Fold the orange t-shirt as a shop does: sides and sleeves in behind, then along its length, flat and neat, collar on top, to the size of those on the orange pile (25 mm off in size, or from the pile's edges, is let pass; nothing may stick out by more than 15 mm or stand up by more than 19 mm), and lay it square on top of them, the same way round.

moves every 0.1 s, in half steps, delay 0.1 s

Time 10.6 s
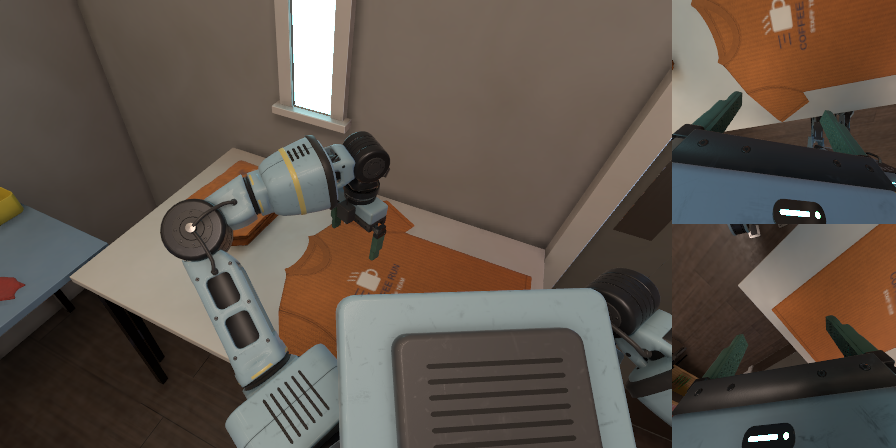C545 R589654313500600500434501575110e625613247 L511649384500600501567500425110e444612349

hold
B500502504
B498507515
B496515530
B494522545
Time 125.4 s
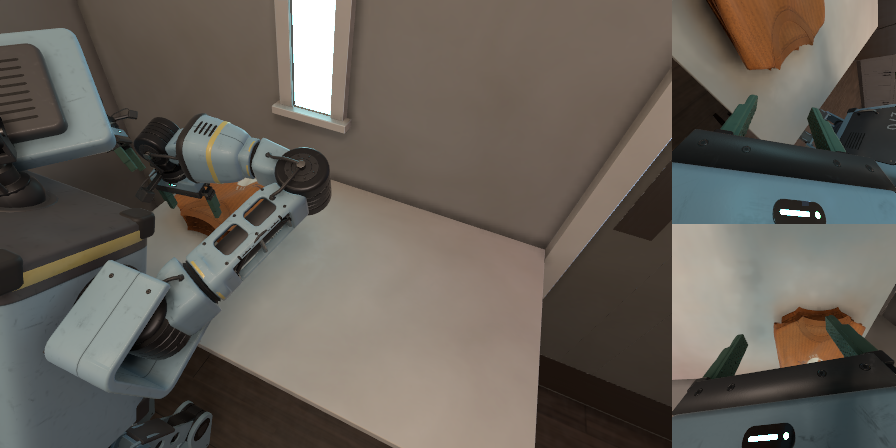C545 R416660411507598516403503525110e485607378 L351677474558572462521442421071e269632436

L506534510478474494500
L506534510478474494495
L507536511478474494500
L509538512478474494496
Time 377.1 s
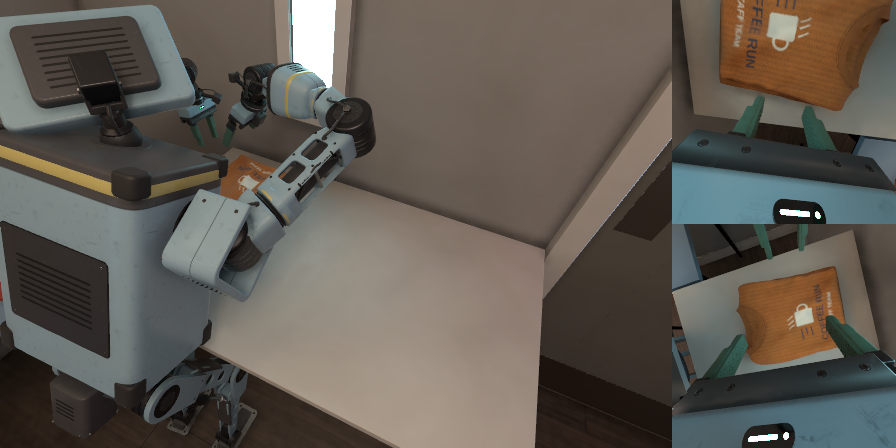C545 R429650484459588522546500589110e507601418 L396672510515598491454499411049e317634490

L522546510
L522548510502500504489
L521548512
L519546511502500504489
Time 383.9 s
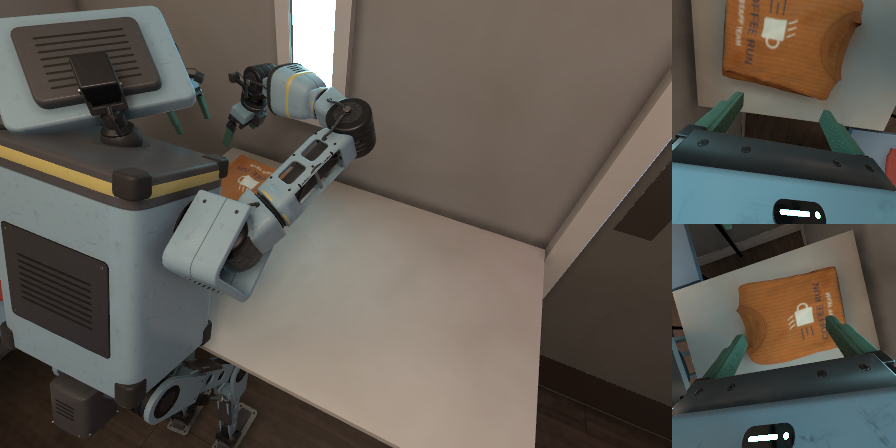C545 R429650484459588521546500589110e507601418 L388655507521597490455500411106e308628487

L484484491
L486486492
hold
L498498499
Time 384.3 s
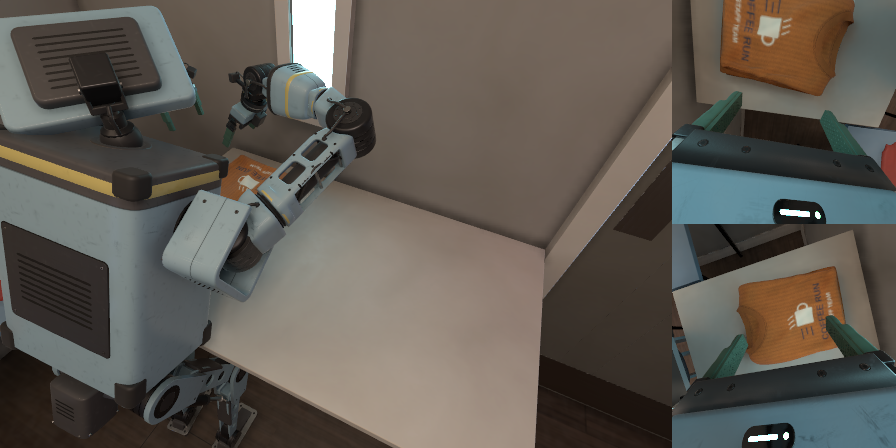C545 R429650484459588522546500589110e507601418 L384651505522597489455500411110e305627486

L500500500
hold
hold
hold
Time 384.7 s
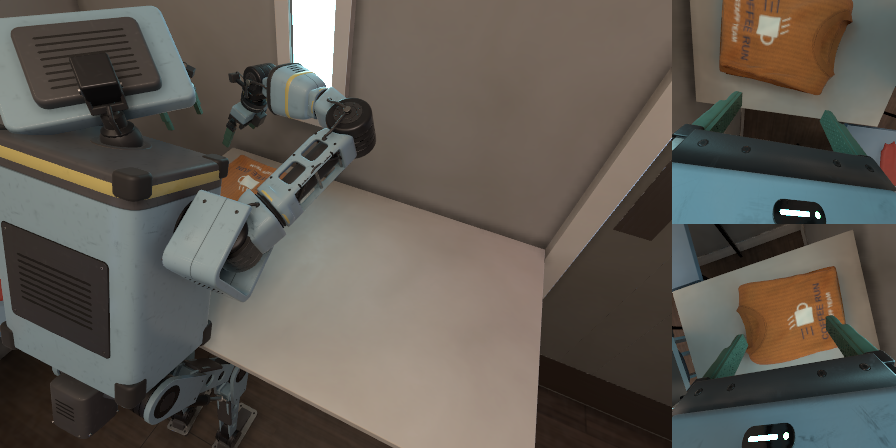C545 R429650484459588522546500589110e507601418 L384651504521597489455500411110e305627486

hold
hold
hold
hold
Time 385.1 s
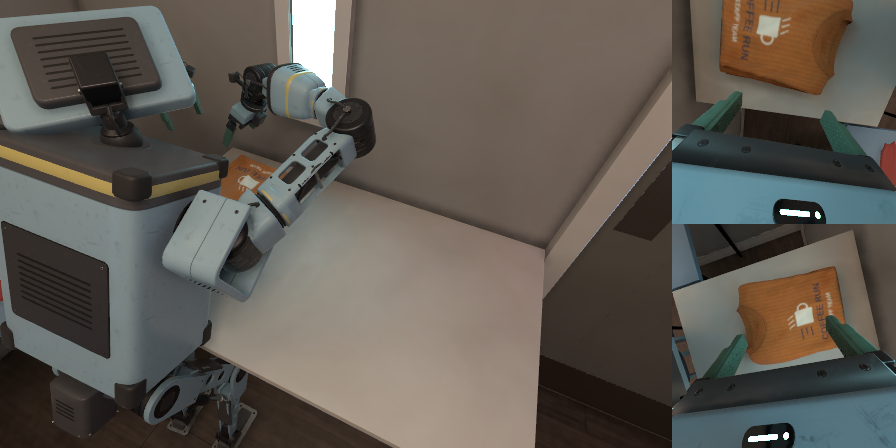C545 R429650484459588522546500589110e507601418 L384651504521597489455500411110e305627486

done
